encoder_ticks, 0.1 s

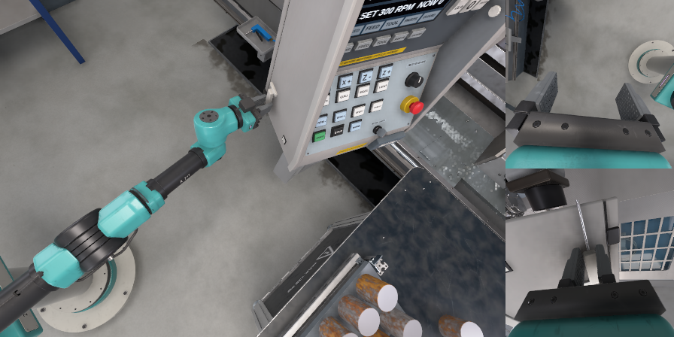R joints -2 83 23 -128 15 110, 1054 -169 1009, 98 -12 -17, 13 99 0, 21. L joints -28 -1 117 -16 48 131, 466 169 1227, 36 -28 -89, -93 -19 -32, 94. Camera 706 -425 1640, 28 18 -94, 75 -66 9
2027,2992,2310,594,2219,3301,21,1734,2032,3374,1866,2593,3537,94

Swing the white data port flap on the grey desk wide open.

2027,2982,2328,572,2227,3325,17,1734,2032,3374,1866,2593,3537,94
